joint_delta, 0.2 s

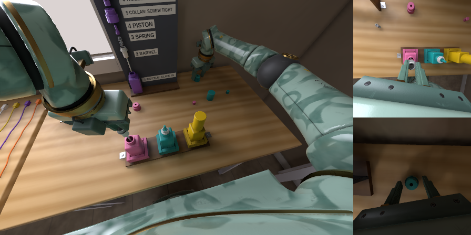R joints 89 27 -78 47 -129 91 -22, 687 -281 27, 19 6 -98, 25 -97 -1, 53. L joints 109 30 -77 136 136 -118 -48, 343 82 187, 20 -6 -98, -24 -97 1, 17. Torso joints 280. Base. Camera 159 -19 444, 55 -14 -82, -25 -97 0

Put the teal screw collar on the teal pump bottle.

R494498501496500492504500 L450500475521431507508497 B500500500
